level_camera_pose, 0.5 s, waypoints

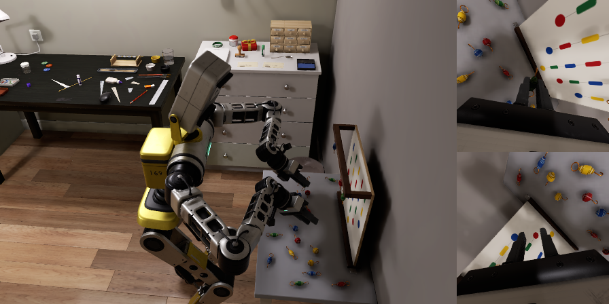R 255 1024 945, 74 67 -8, -51 63 58, 30. L 267 1031 1145, 73 68 -9, 46 -59 -66, 14. Base. Camera 1205, -2 61 80, 100 3 0
R564756486574567492449563558030 L567758536573568491546441434014 B500500500

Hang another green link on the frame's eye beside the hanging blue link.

R558769486547588495414548519030 L575742537593536489506459409010
